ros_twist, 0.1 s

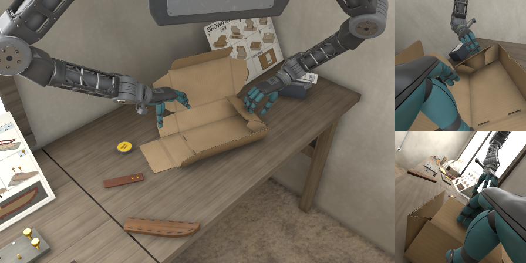R 166 -229 94, -16 45 -88, -28 84 47, 52, tips 15 13 124, 21 80 126, 5 80 126, -12 81 121. L 129 88 151, 12 -29 -95, -38 87 -31, 96, tips 15 11 123, 21 -105 124, 4 -106 126, -12 -106 122. Base. Camera -913 240 966, 74 -17 -65, -21 -98 1

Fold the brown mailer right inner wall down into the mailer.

right_twist: {linear: {x: 0.000, y: 0.000, z: 0.000}, angular: {x: 0.00, y: 0.00, z: 0.00}}
right_gripper: {position: 0.051}
right_thumb: {thumb_x: 0.000, thumb_y: 0.000, thumb_z: 0.000}
right_index: {index_x: 0.000, index_y: 0.000, index_z: 0.000}
right_middle: {middle_x: 0.000, middle_y: 0.000, middle_z: 0.000}
right_ring: {ring_x: 0.000, ring_y: 0.000, ring_z: 0.000}
left_twist: {linear: {x: -0.039, y: -0.122, z: -0.012}, angular: {x: 0.25, y: 0.49, z: 1.03}}
left_gripper: {position: 0.092}
left_thumb: {thumb_x: 0.000, thumb_y: 0.000, thumb_z: 0.000}
left_index: {index_x: 0.000, index_y: 0.000, index_z: 0.000}
left_middle: {middle_x: 0.000, middle_y: -0.005, middle_z: 0.010}
left_ring: {ring_x: 0.000, ring_y: 0.000, ring_z: 0.000}
cmd_vel: {linear: {x: 0.000, y: 0.000}, angular: {z: 0.00}}
